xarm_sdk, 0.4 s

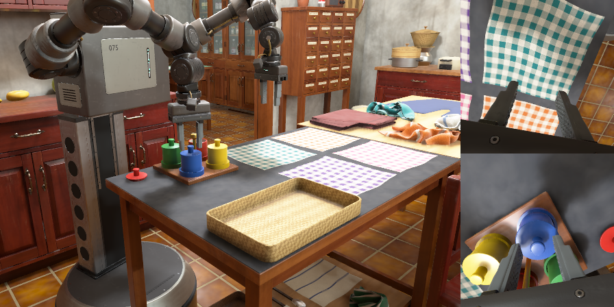R 445 -66 104, -1 1 -100, -50 -87 0, 41. L 494 290 181, 0 0 -100, -98 21 0, 50. Base. Camera 1182 -866 418, -57 76 -30, 80 59 -1
right.set_servo_cartesian([445.2, -65.9, 103.8, -179.9, 0.5, -29.7])
right.set_gripper_position(320)
left.set_servo_cartesian([494.1, 290.3, 181.2, -179.9, 0.0, -102.1])
left.set_gripper_position(390)
base.move(0.0, 0.0, 0.0)

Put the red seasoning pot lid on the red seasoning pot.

right.set_servo_cartesian([412.5, -92.4, 138.9, -180.4, 2.9, -26.4])
left.set_servo_cartesian([493.7, 290.4, 181.4, -179.9, 0.0, -102.1])
base.move(0.2, 0.0, 0.0)
